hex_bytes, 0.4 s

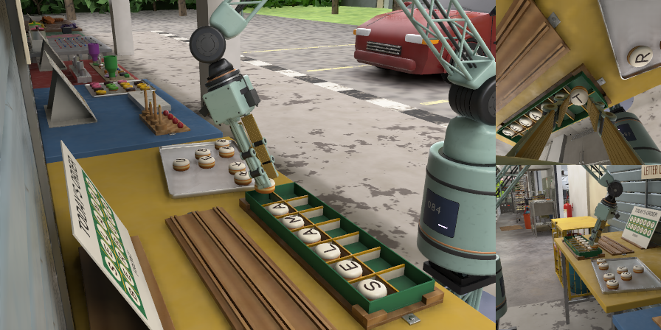R 39 440 1071, 39 91 -14, 34 -1 94, 48. Camera 532, 0 36 93, 100 1 0

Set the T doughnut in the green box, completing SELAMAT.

8057E88237E57FE7F9BAB
